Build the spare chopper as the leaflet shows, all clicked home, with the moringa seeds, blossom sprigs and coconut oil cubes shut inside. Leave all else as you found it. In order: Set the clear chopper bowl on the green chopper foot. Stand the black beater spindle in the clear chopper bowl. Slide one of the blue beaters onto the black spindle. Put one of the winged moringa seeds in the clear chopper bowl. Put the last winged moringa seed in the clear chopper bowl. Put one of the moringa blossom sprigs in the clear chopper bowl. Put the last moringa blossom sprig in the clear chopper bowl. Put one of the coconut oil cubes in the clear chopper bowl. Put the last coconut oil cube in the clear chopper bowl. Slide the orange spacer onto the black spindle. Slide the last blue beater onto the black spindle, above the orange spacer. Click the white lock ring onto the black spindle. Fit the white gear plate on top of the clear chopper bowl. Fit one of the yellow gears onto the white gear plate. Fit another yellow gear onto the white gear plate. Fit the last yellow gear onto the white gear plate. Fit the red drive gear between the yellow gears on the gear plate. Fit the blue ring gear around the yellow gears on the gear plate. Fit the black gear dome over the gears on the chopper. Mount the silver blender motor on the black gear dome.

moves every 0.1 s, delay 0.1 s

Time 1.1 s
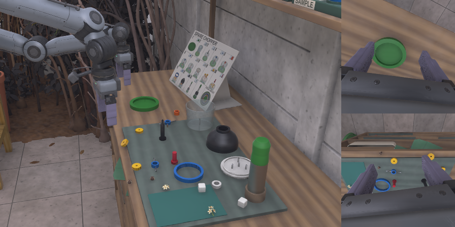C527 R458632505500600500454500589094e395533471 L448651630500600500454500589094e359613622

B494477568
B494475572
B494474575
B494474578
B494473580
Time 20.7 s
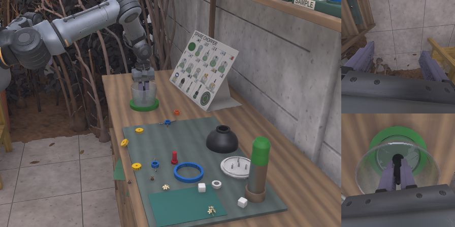C527 R473672631500600500406500466015e464560568 L339651684500600500400500503094e303612602

hold
R500500500500500500511
hold
hold
hold
hold
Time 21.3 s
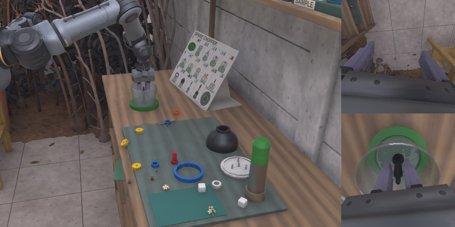C527 R473672631500600500406500466026e464560568 L339651684500600500400500503094e303612602

hold
R500489500
R500477500
R500466500
R501461498500500500513
R504468492
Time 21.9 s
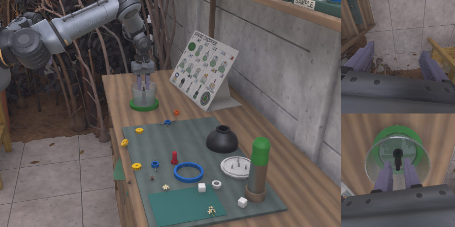C527 R473661631500600500406500466026e464555565 L339651684500600500400500503094e303612602

R509479484
R515490470499502500500
R521496459
R521501453500502500500e518510454
R519503452500502500500e511502456
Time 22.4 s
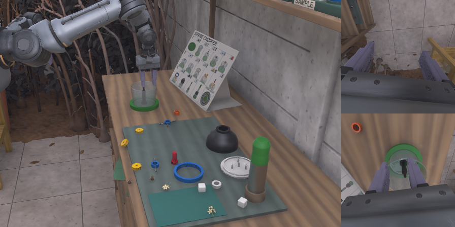C527 R481652615500600500405500468039e469552550 L339651684500600500400500503094e303612602

R518503451499503500500e503491460
R519502449499503500500e499487461
R517503447500503500500e495484461
R514504446500503500500e492483463
R512504445e489481467
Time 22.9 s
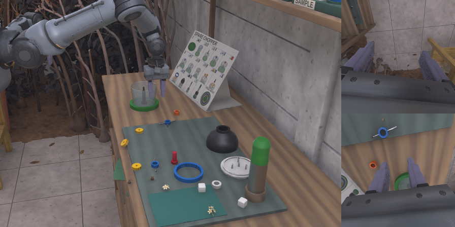C527 R491654585500600501403500474039e471547523 L339651684500600500400500503094e303613602

R511504445499502500500
R509503445499503500500
R507503445500503500500
R505503445500503500500
R503503445500503500500
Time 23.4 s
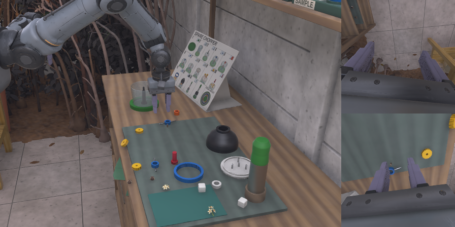C527 R496656554500600500402500479039e463538506 L339651684500600500400500503094e303612602

R501503445500503500500
R499503445
R497503445499502500500
R495503445499503500500e483488486
R493503447500503500500e483488489
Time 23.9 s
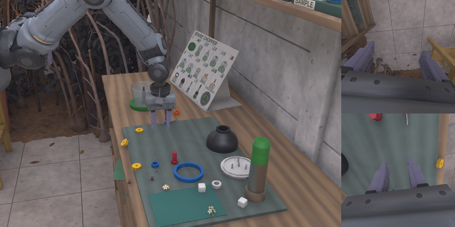C527 R495658527500600500401500483039e455533495 L339651684500600500400500503094e303612602

R492504449500502500500
R492506457500502500500
R494509468
R496512482
R498514492
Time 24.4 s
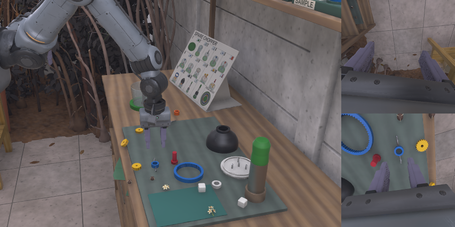C527 R491662504500600500401500486039e448530488 L339651684500600500400500503094e303612602

R500510497
hold
hold
R500500501500501500500
hold
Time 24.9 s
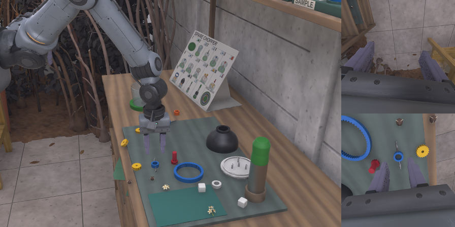C527 R491665503500600500401500486039e450532488 L339651684500600500400500503094e303612602

hold
R500507500
R500516501
R500523501500501500500
R499527500
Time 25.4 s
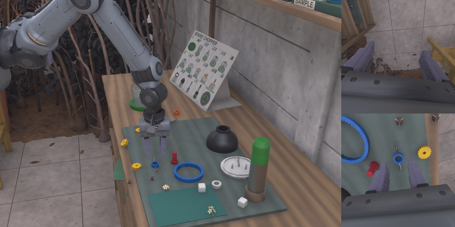C527 R491670503500600500401500487039e452535488 L339651684500600500400500503094e303612602

R499523501500501500500
R500515500500501500479
R500507500
R500503500
hold
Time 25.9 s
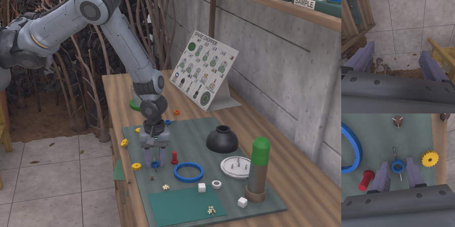C527 R491679503500600500401500489028e458542488 L339651684500600500400500503094e303612602

hold
hold
R500490502500500500493
R499481506
R498480518
R496484531
